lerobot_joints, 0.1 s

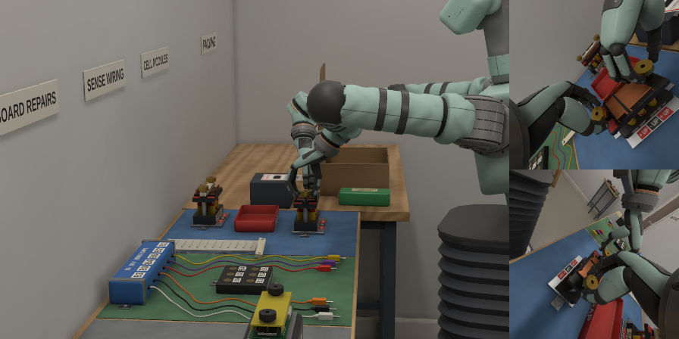R joints 89 37 -68 71 140 -85 -38, 545 -14 104, 0 -1 -100, -32 95 0, 24, tips 12 22 104, 20 58 106, 6 59 105. L joints 103 51 -90 117 86 -97 137, 516 89 104, 0 -2 -100, -98 -22 0, 27, tips 13 -20 105, 20 -60 105, 5 -60 105. Torso joints 188. Base. Camera -158 1971 588, 39 -90 -21, -92 -39 -2
{"right_j1.pos": 89.3, "right_j2.pos": 37.3, "right_j3.pos": -67.6, "right_j4.pos": 71.4, "right_j5.pos": 140.5, "right_j6.pos": -84.6, "right_j7.pos": -37.7, "right_grip.pos": 30, "right_thumb_x.pos": 12.4, "right_thumb_y.pos": 21.8, "right_thumb_z.pos": 104.4, "right_index_x.pos": 20.2, "right_index_y.pos": 58.2, "right_index_z.pos": 105.6, "right_middle_x.pos": 5.6, "right_middle_y.pos": 59.5, "right_middle_z.pos": 105.0, "left_j1.pos": 102.7, "left_j2.pos": 51.3, "left_j3.pos": -89.9, "left_j4.pos": 116.6, "left_j5.pos": 85.7, "left_j6.pos": -97.3, "left_j7.pos": 136.8, "left_grip.pos": 33, "left_thumb_x.pos": 12.8, "left_thumb_y.pos": -20.4, "left_thumb_z.pos": 104.5, "left_index_x.pos": 19.8, "left_index_y.pos": -59.7, "left_index_z.pos": 105.4, "left_middle_x.pos": 4.9, "left_middle_y.pos": -59.7, "left_middle_z.pos": 105.4, "t1.pos": 187.8, "forward.pos": 0.0, "left.pos": 0.0, "turn_left.pos": 0.0}

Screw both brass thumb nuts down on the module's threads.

{"right_j1.pos": 91.1, "right_j2.pos": 30.6, "right_j3.pos": -66.5, "right_j4.pos": 59.4, "right_j5.pos": 150.7, "right_j6.pos": -101.8, "right_j7.pos": -50.0, "right_grip.pos": 27, "right_thumb_x.pos": 13.4, "right_thumb_y.pos": 21.8, "right_thumb_z.pos": 104.4, "right_index_x.pos": 20.3, "right_index_y.pos": 57.1, "right_index_z.pos": 105.6, "right_middle_x.pos": 5.6, "right_middle_y.pos": 57.5, "right_middle_z.pos": 105.0, "left_j1.pos": 109.1, "left_j2.pos": 45.2, "left_j3.pos": -95.5, "left_j4.pos": 111.7, "left_j5.pos": 98.3, "left_j6.pos": -106.5, "left_j7.pos": 157.8, "left_grip.pos": 28, "left_thumb_x.pos": 12.8, "left_thumb_y.pos": -21.4, "left_thumb_z.pos": 104.5, "left_index_x.pos": 19.5, "left_index_y.pos": -57.0, "left_index_z.pos": 105.5, "left_middle_x.pos": 4.9, "left_middle_y.pos": -57.7, "left_middle_z.pos": 105.4, "t1.pos": 187.7, "forward.pos": -0.1, "left.pos": 0.0, "turn_left.pos": 0.0}
